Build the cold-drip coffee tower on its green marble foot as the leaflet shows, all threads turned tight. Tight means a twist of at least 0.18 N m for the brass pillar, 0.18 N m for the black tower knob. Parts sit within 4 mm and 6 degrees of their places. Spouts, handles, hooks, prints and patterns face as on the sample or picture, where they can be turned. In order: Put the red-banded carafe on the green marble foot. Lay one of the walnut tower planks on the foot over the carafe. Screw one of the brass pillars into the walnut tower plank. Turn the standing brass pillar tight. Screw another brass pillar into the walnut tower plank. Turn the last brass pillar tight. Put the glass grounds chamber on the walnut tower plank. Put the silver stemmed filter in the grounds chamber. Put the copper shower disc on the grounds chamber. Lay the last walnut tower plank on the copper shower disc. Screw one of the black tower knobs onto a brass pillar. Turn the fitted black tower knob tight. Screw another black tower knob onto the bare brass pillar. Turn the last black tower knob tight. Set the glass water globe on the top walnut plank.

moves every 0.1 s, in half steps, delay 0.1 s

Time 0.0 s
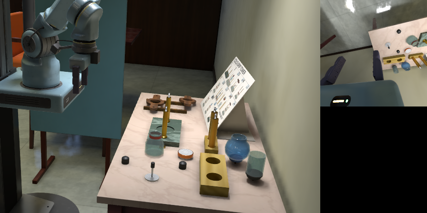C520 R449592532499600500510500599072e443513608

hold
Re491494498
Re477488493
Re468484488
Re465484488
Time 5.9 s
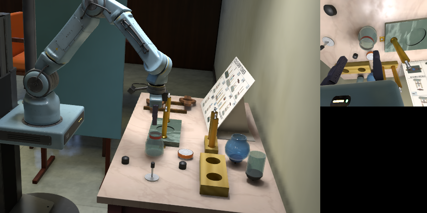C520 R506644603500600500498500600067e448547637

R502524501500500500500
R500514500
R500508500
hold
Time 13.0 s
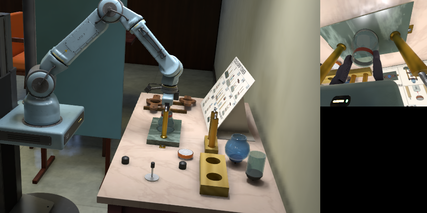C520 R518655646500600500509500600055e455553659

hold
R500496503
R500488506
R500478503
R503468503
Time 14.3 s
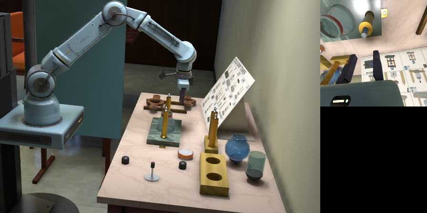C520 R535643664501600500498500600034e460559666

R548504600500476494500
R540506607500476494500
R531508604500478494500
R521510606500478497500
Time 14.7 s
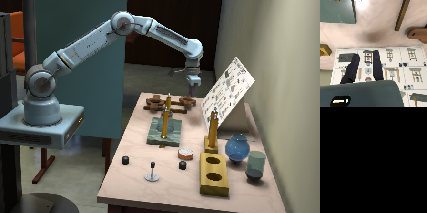C520 R547644688505600500478501598033e467572677

R514512611498476496500
R504514610500476494500
R496514611500476494500
R489516607498478496500
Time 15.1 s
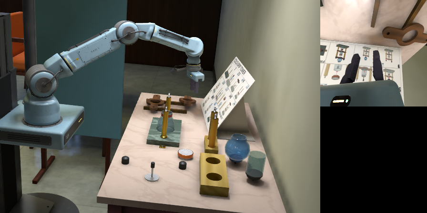C520 R549647709508600500463503593033e469580685

R482520606498478496500
R473522604498478496500
R467524601500480497500
R465528592500486497500
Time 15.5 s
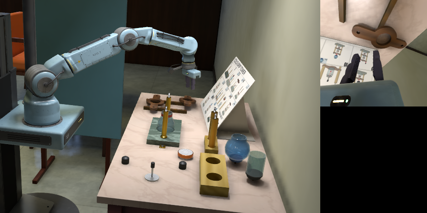C520 R545651735511599500447506584033e467591699

R467534574498492499500
R476536548500496500500
R490534523
R500524506
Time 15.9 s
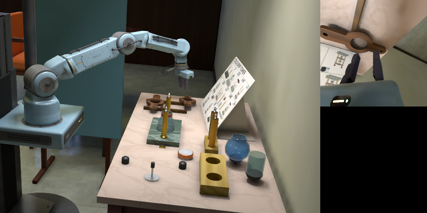C520 R539658749511599500442506581033e465595705

R502516501
R501510498
R501506498
R501504498
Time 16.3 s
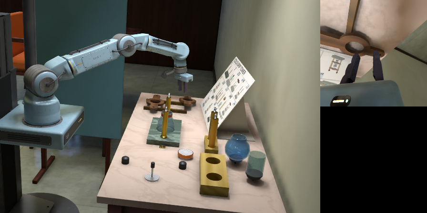C520 R539662749511599501442506581033e466598706

R500502500
hold
hold
hold
R503510500
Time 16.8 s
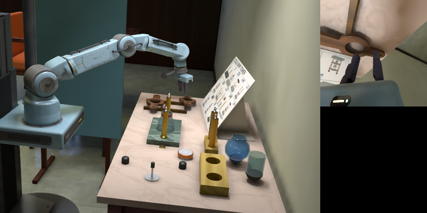C520 R539662749511599501442506581033e466598706

R505522497
R508536494498500499500
R511542494
R511536494
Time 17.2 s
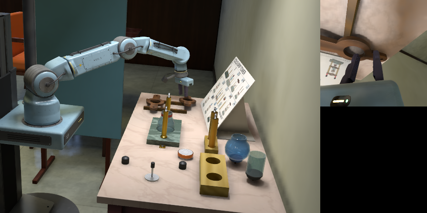C520 R540668749512599500442507581033e466600706

R508524494
R504508495
hold
R501502498499500502500
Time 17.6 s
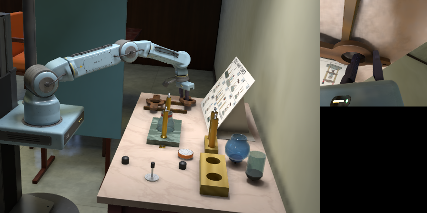C520 R542672748512599500442507581033e468604706

R500500500499500502489
hold
R500500500
hold
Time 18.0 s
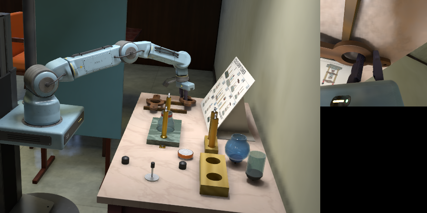C520 R542672748511599500442507581022e468605706

R500502500500500500486
hold
R500500500
hold
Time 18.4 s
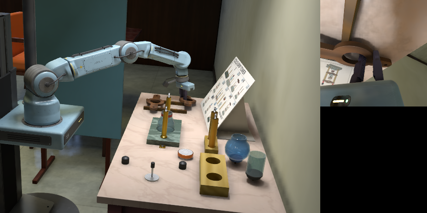C520 R542672747511599500442507581018e468605706

hold
hold
R500488500
R500474497
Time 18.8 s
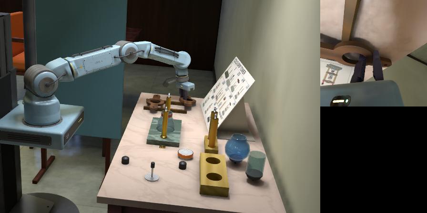C520 R542672747511599499442507581017e468605706

R503458481
R505450461
R504442437501500498500
R500442421e482404457
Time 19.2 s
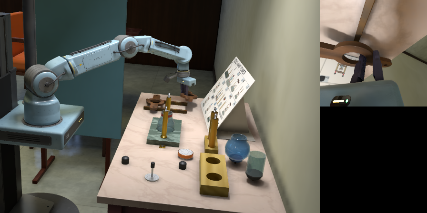C520 R543663742511599500442507581017e468598703

R495444408504500498500e481402452
R493450408e481412446
R491450404503500497500
R488452407503500497500
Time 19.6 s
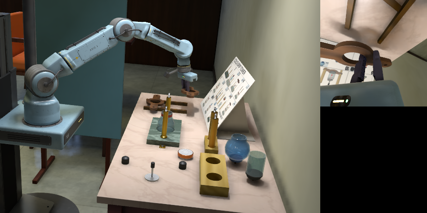C520 R541650720513599503442505581017e463573689

R484452406504502498500
R481454406
R477456405503500500500
R474458408504500498500
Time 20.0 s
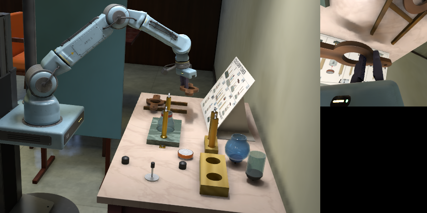C520 R537642702514599505443504582017e458562679

R471458406504500498500
R467460407504500498500
R464462407
R460464409501500498500
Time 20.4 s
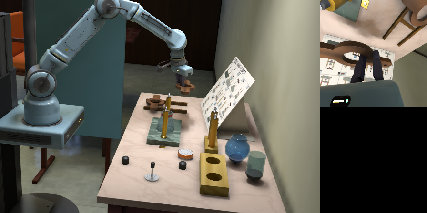C520 R529632679516598509443502582017e448547663

R456466411504500498500
R453468411
R452472412501500498500
R449480421501500498500
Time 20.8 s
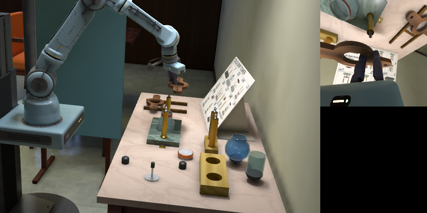C520 R520626662517598511443501582017e440541655

R456496438
R467510455
R483522477
R494524492
